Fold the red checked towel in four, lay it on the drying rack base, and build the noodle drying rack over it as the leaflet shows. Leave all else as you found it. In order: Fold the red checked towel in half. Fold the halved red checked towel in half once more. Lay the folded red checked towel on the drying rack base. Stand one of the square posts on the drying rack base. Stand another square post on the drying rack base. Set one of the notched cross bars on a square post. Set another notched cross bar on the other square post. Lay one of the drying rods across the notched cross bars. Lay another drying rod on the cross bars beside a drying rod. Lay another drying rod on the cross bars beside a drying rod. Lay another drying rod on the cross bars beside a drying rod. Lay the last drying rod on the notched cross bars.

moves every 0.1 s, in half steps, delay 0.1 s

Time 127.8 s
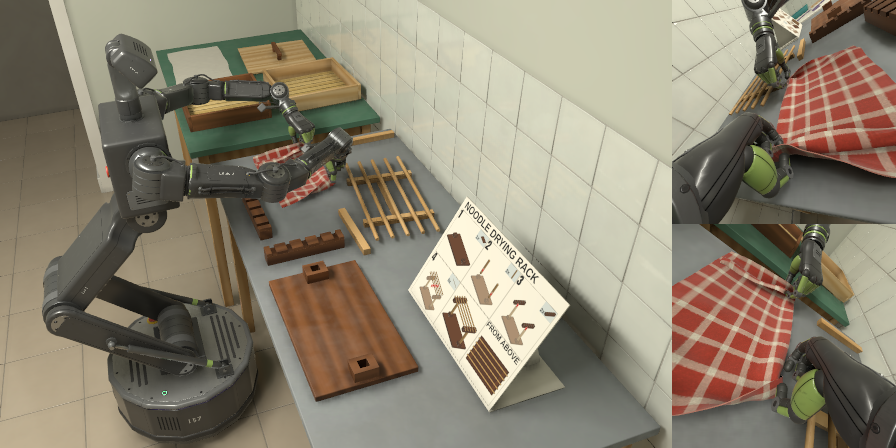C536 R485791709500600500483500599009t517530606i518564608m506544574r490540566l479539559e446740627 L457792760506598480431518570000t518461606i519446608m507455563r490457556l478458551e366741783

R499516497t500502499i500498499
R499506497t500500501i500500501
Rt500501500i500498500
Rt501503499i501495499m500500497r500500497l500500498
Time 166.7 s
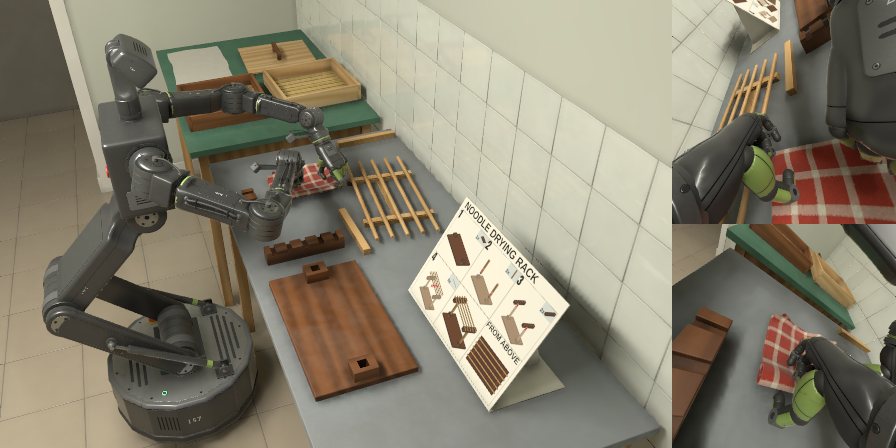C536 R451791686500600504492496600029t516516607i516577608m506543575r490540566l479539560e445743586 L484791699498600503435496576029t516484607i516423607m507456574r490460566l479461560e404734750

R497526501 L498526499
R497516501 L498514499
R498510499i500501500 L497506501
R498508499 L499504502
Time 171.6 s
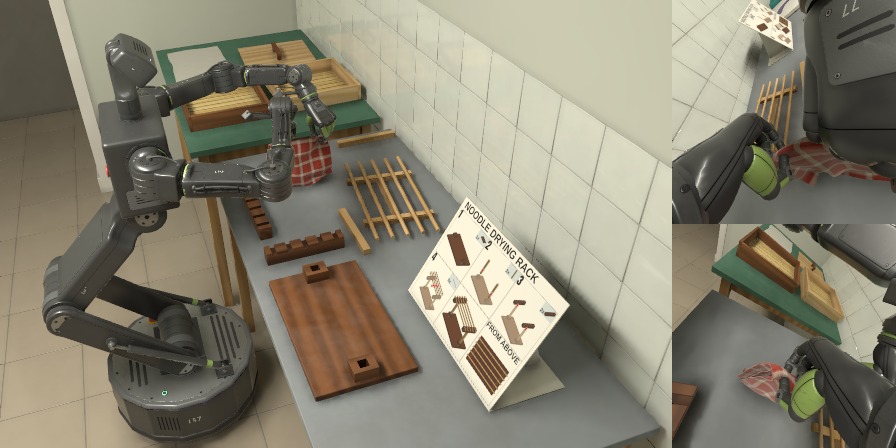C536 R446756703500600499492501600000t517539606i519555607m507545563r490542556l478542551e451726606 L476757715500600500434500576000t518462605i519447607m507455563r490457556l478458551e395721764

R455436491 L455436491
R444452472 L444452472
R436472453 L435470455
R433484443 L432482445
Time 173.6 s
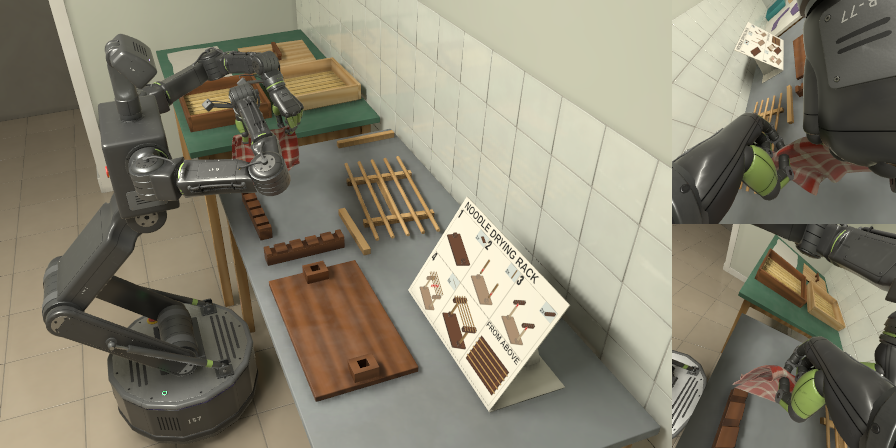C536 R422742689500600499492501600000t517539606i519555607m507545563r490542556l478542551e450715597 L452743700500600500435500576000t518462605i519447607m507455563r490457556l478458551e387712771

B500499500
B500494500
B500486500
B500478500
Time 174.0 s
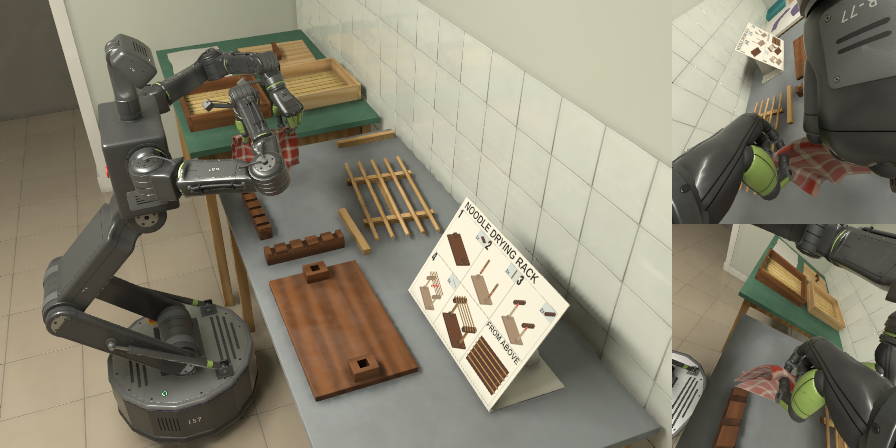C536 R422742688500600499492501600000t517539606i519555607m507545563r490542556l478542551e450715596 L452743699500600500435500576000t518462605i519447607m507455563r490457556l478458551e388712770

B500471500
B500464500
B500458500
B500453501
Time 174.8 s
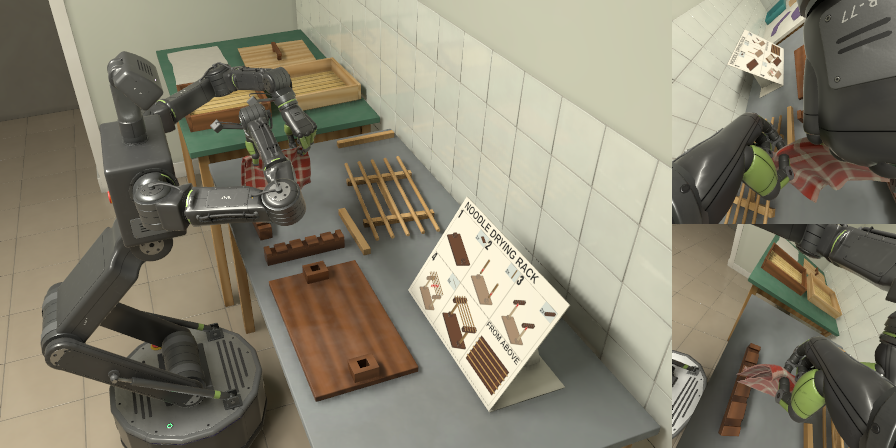C536 R434742653500600499491501600000t517539606i519555607m507545563r490542556l478542551e461715564 L465743664500600500435500576000t518462605i519447607m507455563r490457556l478458551e399712738

B500434501
B499433501
B499432500
B500433500
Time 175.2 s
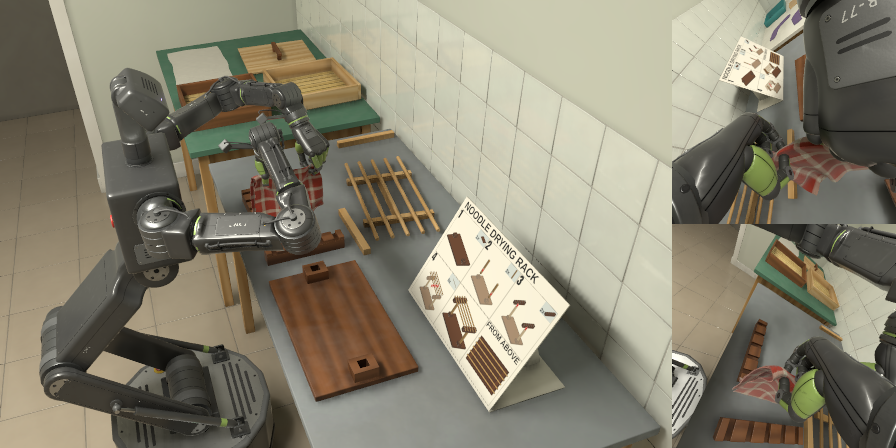C536 R444742625500600499491501600000t517539606i519555607m507545563r490542556l478542551e470715537 L474743636500600500435500576000t518462605i519447607m507455563r490457556l478458551e408712711

B500434500
B500436501
L497498501 B500439501
B500444500
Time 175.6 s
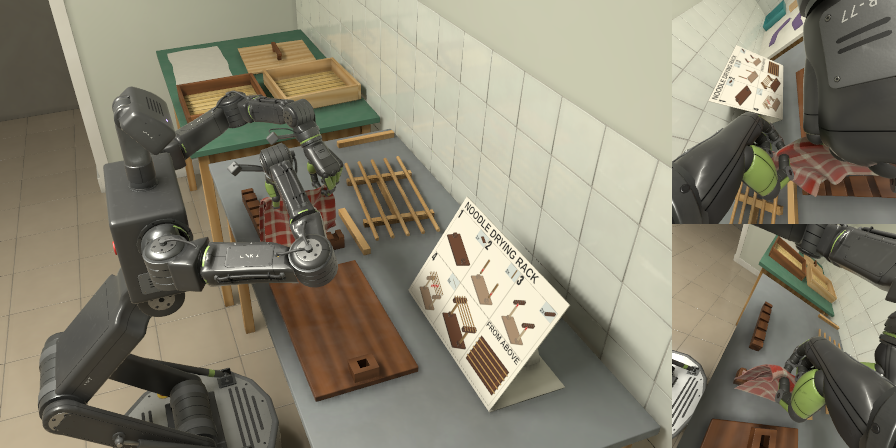C536 R453742598500600499491501600000t517539606i519555607m507545563r490542556l478542551e480715510 L483743609500600500435500576000t518462605i519447607m507455563r490457556l478458551e417712684

B500448500
B500453500
B500459501
B500466500
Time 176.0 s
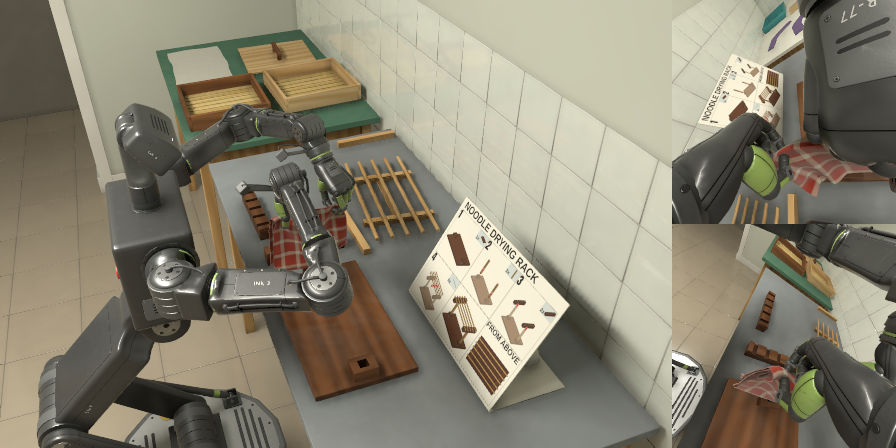C536 R460742577500600499491501600000t517539606i519555607m507545563r490542556l478542551e487715488 L490742588500600500435500576000t518462605i519447607m507455563r490457556l478458551e424712662

B500472500
B500479500
B500487500
hold
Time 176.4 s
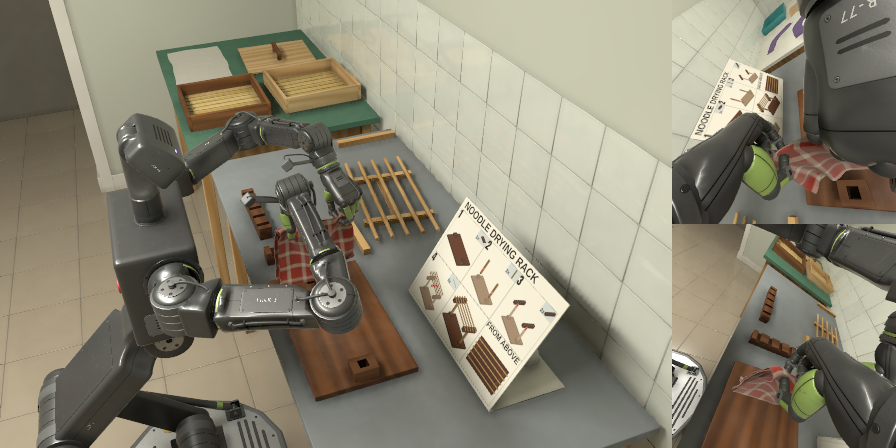C536 R464742567500600499491501600000t517539606i519555607m507545563r490542556l478542551e492715477 L494742579500600500435500576000t518462605i519447607m507455563r490457556l478458551e428712650

hold
hold
hold
hold
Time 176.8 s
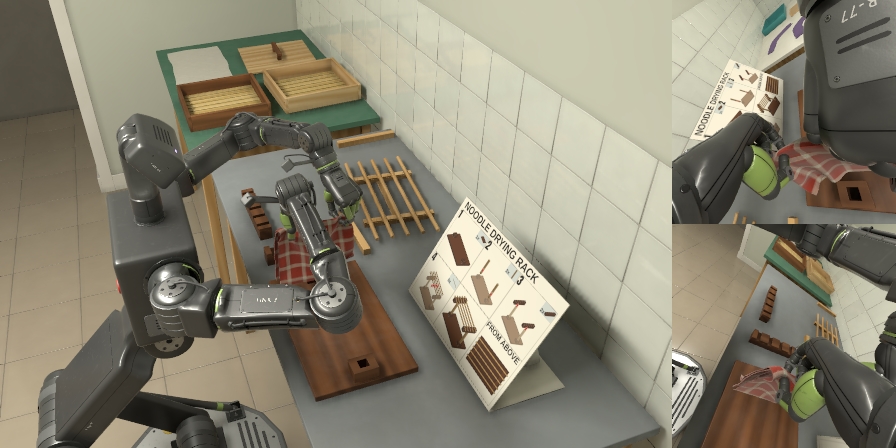C536 R464742567500600499491501600000t517539606i519555607m507545563r490542556l478542551e492715476 L494743578500600500435500576000t518462605i519447607m507455563r490457556l478458551e429712649

hold
hold
hold
hold
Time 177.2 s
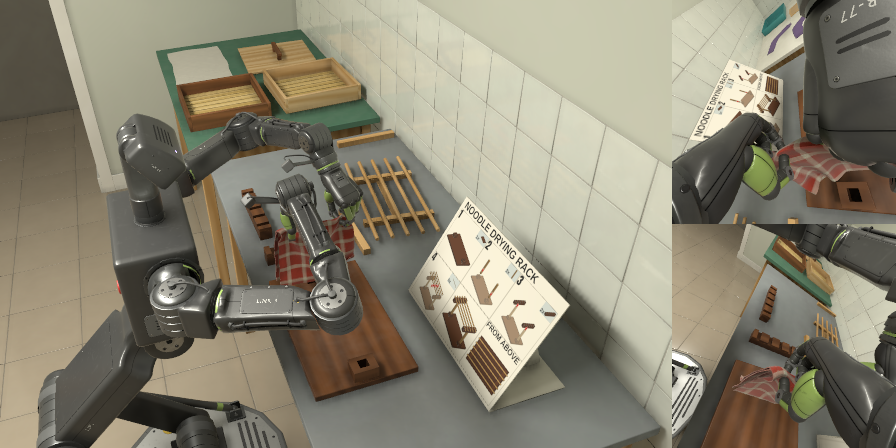C536 R464742567500600499491501600000t517539606i519555607m507545563r490542556l478542551e492715475 L494743578500600500435500576000t518462605i519447607m507455563r490457556l478458551e429712649

hold
hold
hold
hold
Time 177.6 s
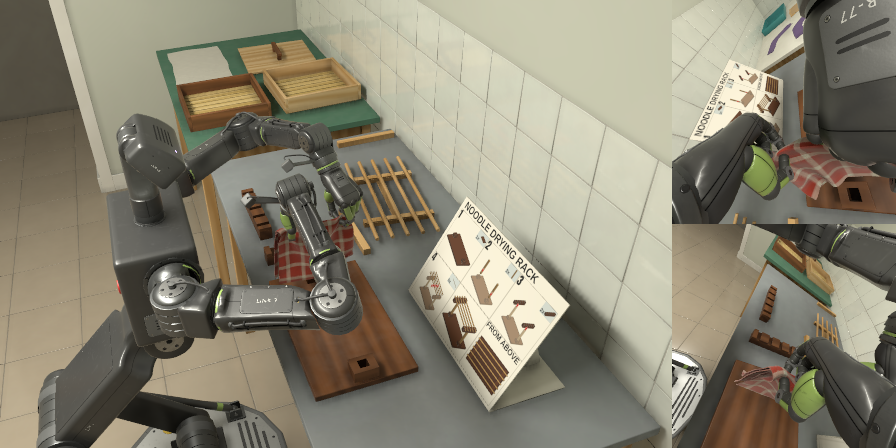C536 R464742567500600499491501600000t517539606i519555607m507545563r490542556l478542551e492715475 L494743578500600500435500576000t518462605i519447607m507455563r490457556l478458551e429712649

hold
hold
hold
hold
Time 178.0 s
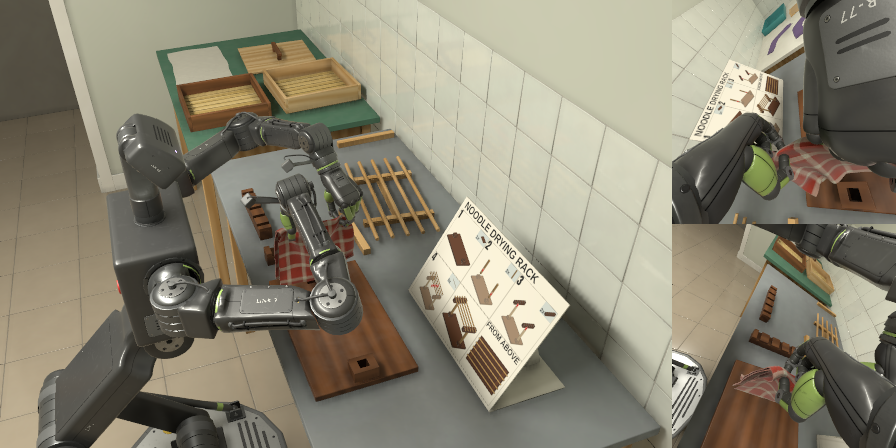C536 R464742567500600499491501600000t517539606i519555607m507545563r490542556l478542551e492715475 L494743578500600500435500576000t518462605i519447607m507455563r490457556l478458551e429712649

hold
hold
hold
hold
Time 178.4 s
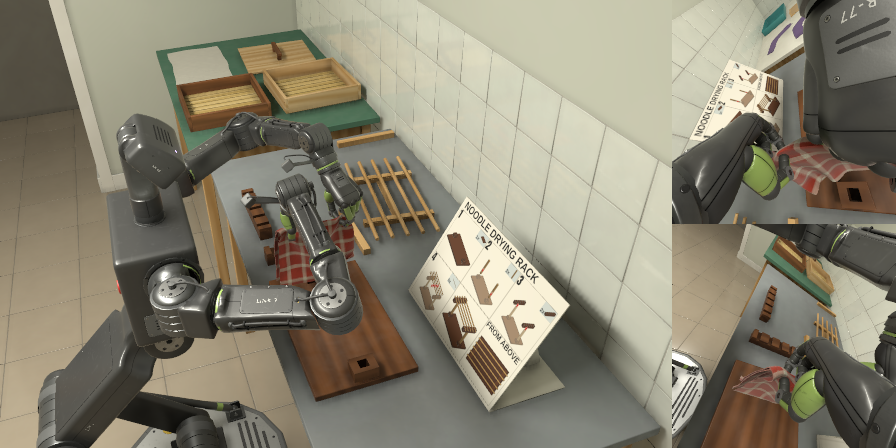C536 R464742567500600499491501600000t517539606i519555607m507545563r490542556l478542551e492715475 L494743578500600500435500576000t518462605i519447607m507455563r490457556l478458551e429712649

hold
hold
hold
hold
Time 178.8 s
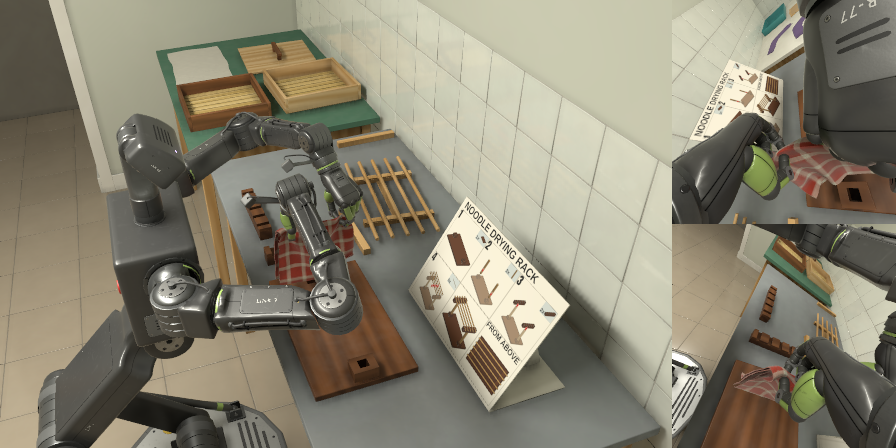C536 R464742567500600499491501600000t517539606i519555607m507545563r490542556l478542551e492715475 L494743578500600500435500576000t518462605i519447607m507455563r490457556l478458551e429712649

hold
hold
hold
hold
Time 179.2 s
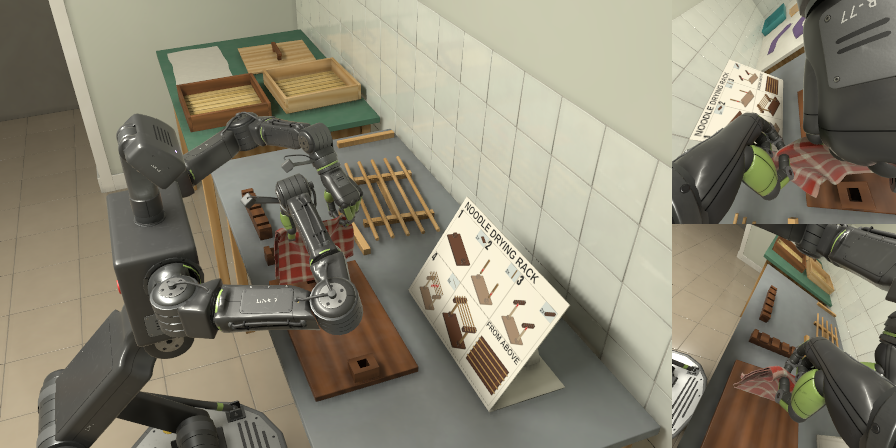C536 R464742567500600499491501600000t517539606i519555607m507545563r490542556l478542551e492715475 L494743578500600500435500576000t518462605i519447607m507455563r490457556l478458551e429712649

hold
R499504496 L499504496
R501512492 L501514492
R503526486 L501526484
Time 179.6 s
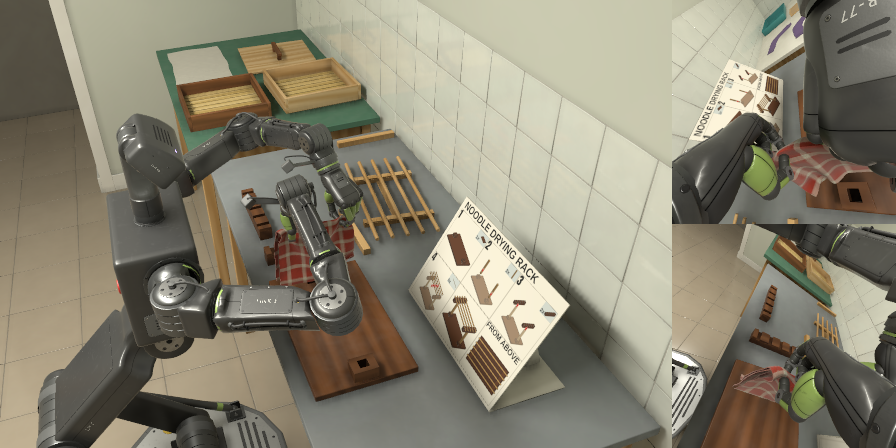C536 R464743566500600499491501600000t517539606i519555607m507545563r490542556l478542551e492715475 L494743577500600500435500576000t518462605i519447607m507455563r490457556l478458551e429712649

R507536479502500501500 L504536476
R511546468504502501500 L510546465502500501500
R513550458 L513552456504500501500
R517550446506500502500 L517550446506500502500
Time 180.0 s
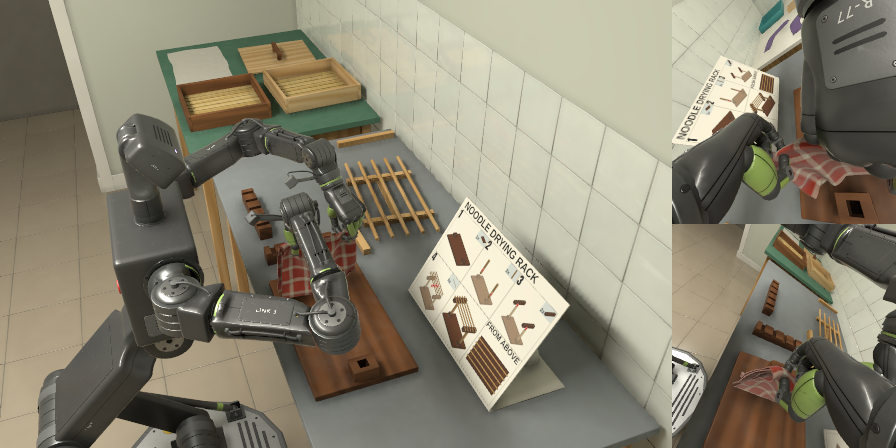C536 R466752561499600501492499600000t517539606i519555607m507545563r490542556l478542551e491721468 L496753572499600501435499576000t518462605i519447607m507455563r490457556l478458551e432716647

R519548441509500503500 L519548441510500501500
R521548435511500504500 L521546435512500502500e548502441
R521548433513500505500 L519548433511500504500e549500432
R520550437515500505500 L521550435513500505500
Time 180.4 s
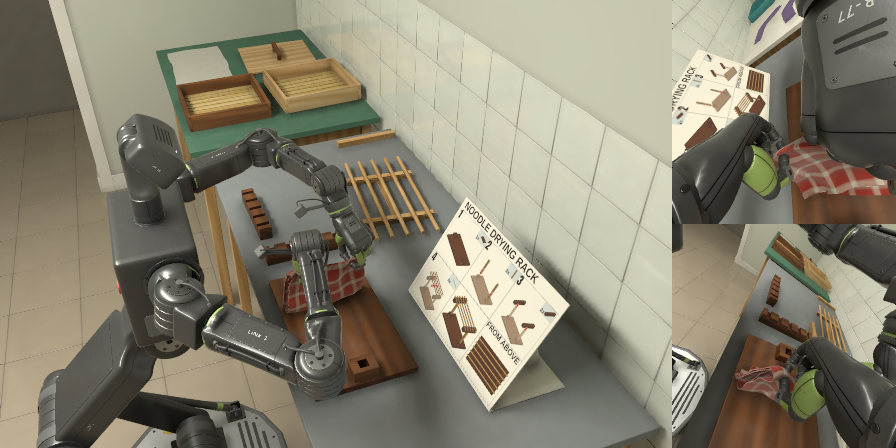C536 R471763548497600508492492599000t517539606i519555607m507545563r490542556l478542551e484731450 L500763559497600508435492576000t518462605i519447607m507455563r490457556l478458551e441718636

R519552441515500505500 L519552439516500503500
R520552443515500505500 L518552443516498503500
R518552447515500505500 L516552448513500505500
R515550452513500505500 L515550452513500505500
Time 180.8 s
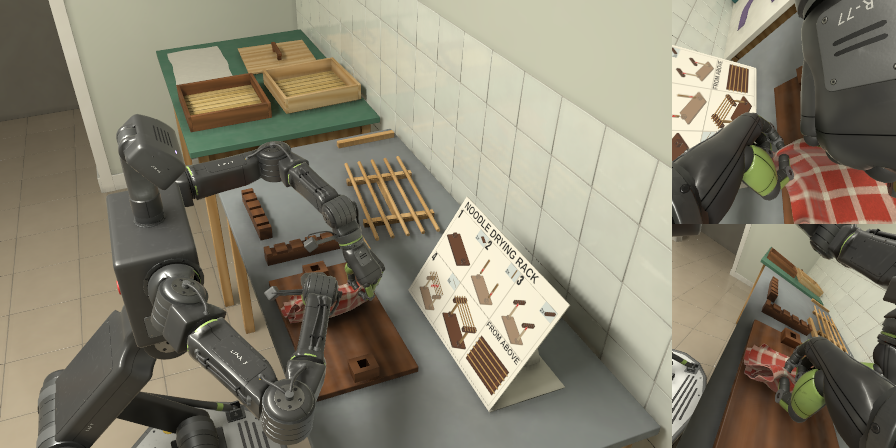C536 R475773537494598518493482598000t517539606i519555607m507545563r490542556l478542551e470736431 L504774547493598518435482574000t518462605i519447607m507455563r490457556l478458551e451720620

R513546458511500504500 L513544456512500502500
R510538465509500503500 L510536465510500501500
R509528474508500503500 L507528475508500503500e507532456
R506518483 L504518482
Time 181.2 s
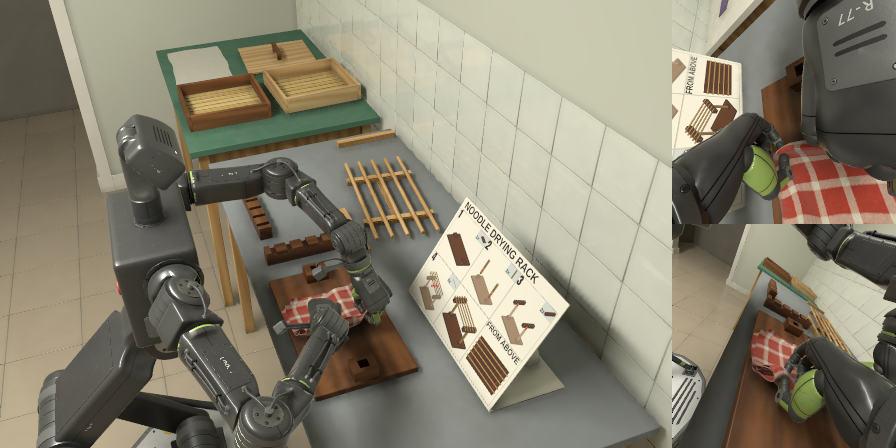C536 R478783528490596527494472596000t517539606i519555607m507545563r490542556l478542551e460736423 L508784538490596527436473572000t518462605i519447607m507455563r490457556l478458551e455723606

R501510492503498499500r500501500 L503510491
R499504497t501502498i500499499m500500502r500500502l500499501 L501504498501500498500t500498499i500502498m500500502r500501502l500501501
R498498499500500500500t500494501i499507501m500499507r500499504l501499503 Lt500506503i499492500m500501507r500502506l501502505
Rt500487502i498513501m500498508r500499506l501498507 Lt499510501i498485500m499501507r500502505l501503506
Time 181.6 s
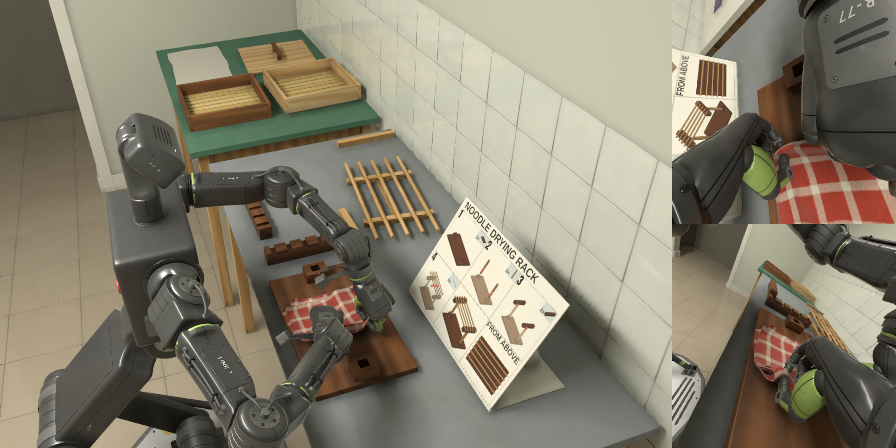C536 R479786525490595529493470595000t517539606i519555606m507544564r490542557l478541552e458736421 L509787536490595529436471571000t518463605i519446607m507456564r490458557l478459552e456727601

Rt500487501i498513501m499500508r500499504l500499504 Lt499511501i498486500r500501507l500501506
Ri499507500 Lt500507500i499492500m500500502r500501505l500500504
Rr500500502l500500502 Lm500500504r500501503
Rm500500501r500500502 Lm500500504r500500501
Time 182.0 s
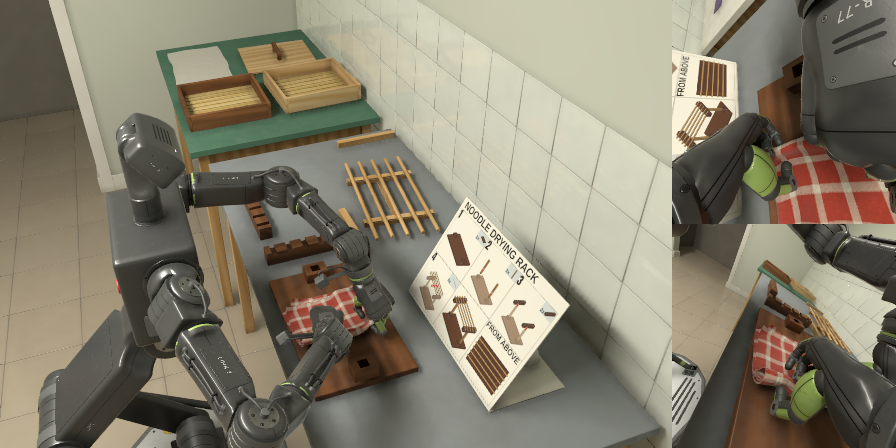C536 R479786525490595529493470595015t517526607i517568608m506544573r490541562l478539556e458736421 L509787535490595529436471572014t517473606i517432607m506457570r490460565l478461558e456727601

Rr500500502
Rr500500502l501500501
Rl501500501
R499496497496500499500r500499501 L499496496498500499500
R501492490494500498500 L501492490494500498500
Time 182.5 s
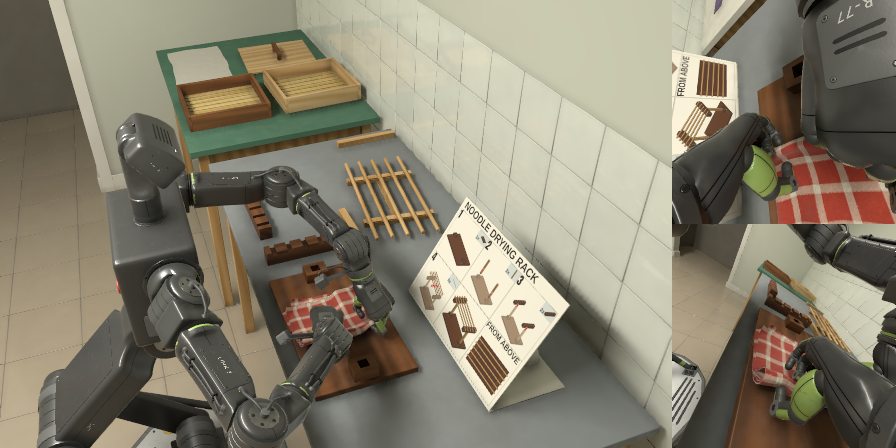C536 R479786525490595529493470595016t517525606i517569607m506544574r490541565l479539559e458736421 L509787535490595529436471572015t518474606i517431607m506457574r490460566l479461559e456727601

R504484482491500497500 L502482482489500496500
R507472481485500495500 L503470480485500495500
R507452481482500492500 L505454480483500494500
R503438484482500492500 L503438484481500493500
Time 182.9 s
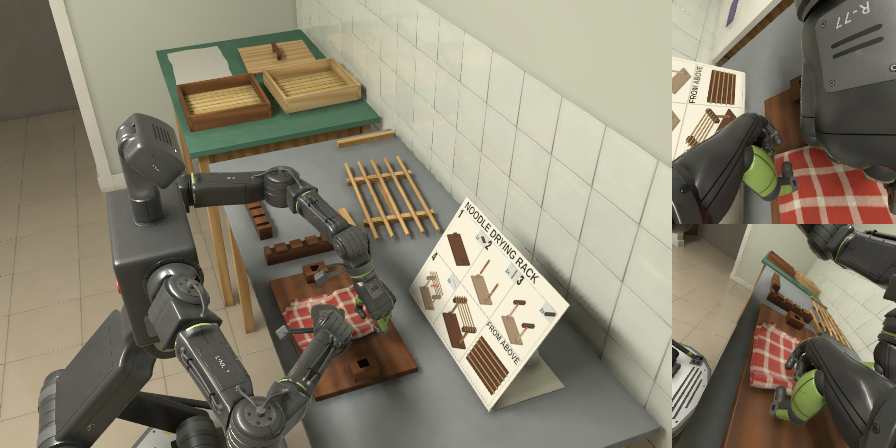C536 R481782521493598520493479597016t517525606i517569607m506544574r490540566l479539559e457733420 L510783531493598521435480574015t518474606i517431607m506457574r490460566l479461559e456727602

R501432490481500493500 L501430492481500493500
R499434497484500497500 L499434497485500495500e497476520
R499448502489500496500 L498450499491500497500
R498468499e510488508 L497468501494500498500e499478508
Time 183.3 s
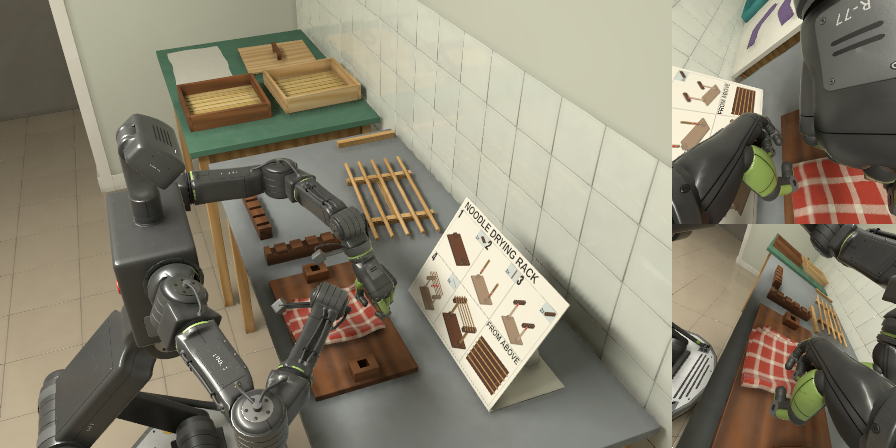C536 R481768518497600509492491599016t517525606i517569607m506544574r490540566l479539559e459730421 L511769529497600509435492575015t518474606i517431607m506457574r490460566l479461559e455724606

R498484499498500499500 L498482499e499486502
L497494501e501496498
Le501500496
hold
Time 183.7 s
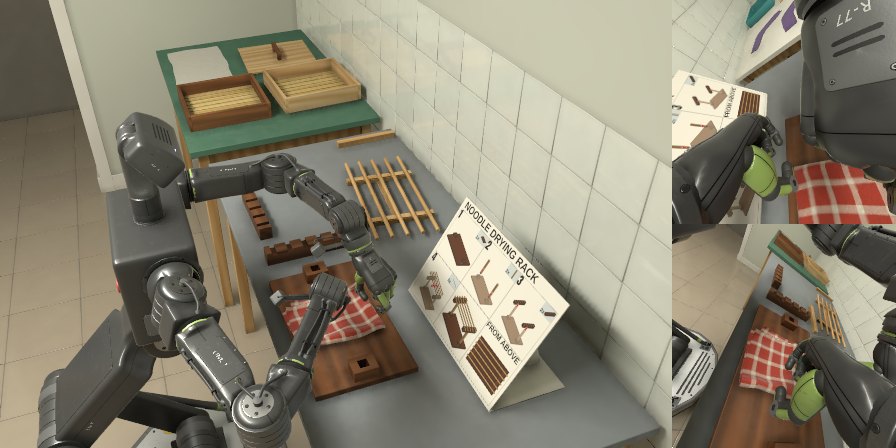C536 R481765518498600507492493599016t517525606i517569607m506544574r490540566l479539559e460727422 L511766528498600507435493575015t518474606i517431607m506457574r490460566l479461559e455720607

hold
hold
R497496503 L497496503
hold
hold
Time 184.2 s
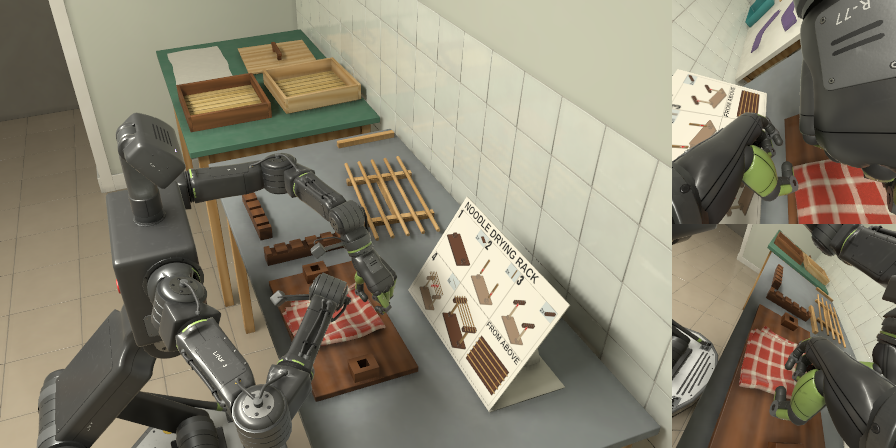C536 R481766518498600507492493599016t517525606i517569607m506544574r490540566l479539559e461728422 L511766529497600507435493575015t518474606i517431607m506457574r490460566l479461559e455721607

hold
Lt500501502i500499503m500500501
Lt500506509i500492511m499499512
Lt500519517i501478517m499486535
Lt500529515i505469513m499463546
Lt499529506m501443534
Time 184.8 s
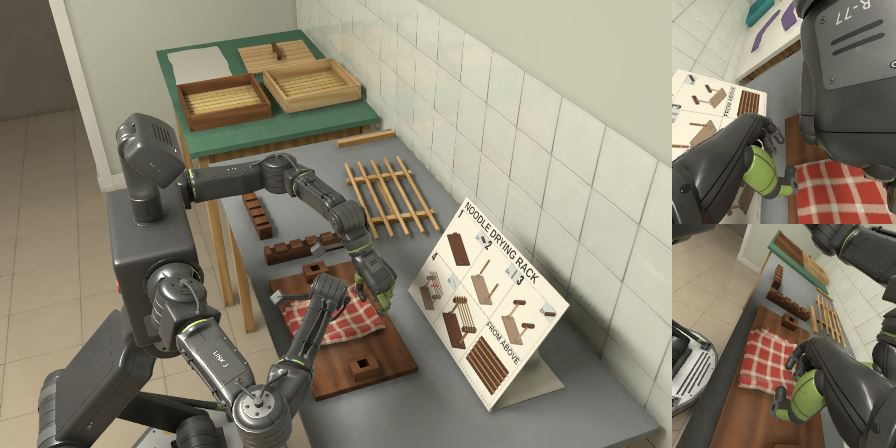C536 R481765518498600507492493599016t517525606i517569607m506544574r490540566l479539559e461728422 L511766529498600507435493575030t518482617i517420621m505455591r490460566l479461559e455721607

Lt498518499i504491499m501458514
Lt498508498i503496498m501474501
Lm501489499
hold
